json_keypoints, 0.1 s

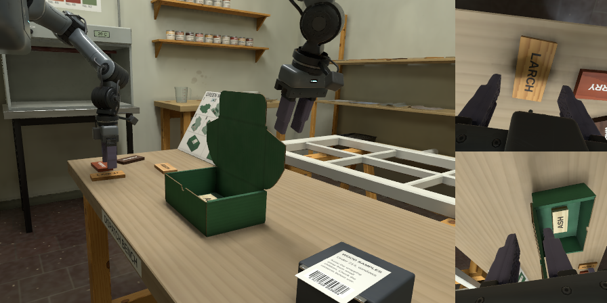R 557 -262 240, -2 35 -94, -100 -6 0, 34. L 273 311 54, 0 0 -100, -3 100 0, 80. Camera 124 -830 339, 44 87 -22, 89 -45 2
{"right": {"points": [559.3, -303.7, 352.4, 583.9, -260.4, 239.9, 530.3, -263.8, 239.7]}, "left": {"points": [273.3, 311.3, 174.1, 271.2, 361.3, 54.2, 274.7, 261.6, 54.1]}}

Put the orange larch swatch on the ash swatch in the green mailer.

{"right": {"points": [559.0, -303.9, 352.6, 583.6, -260.6, 240.2, 530.0, -264.0, 240.0]}, "left": {"points": [268.9, 311.4, 148.1, 266.9, 358.6, 28.2, 270.4, 264.8, 28.0]}}
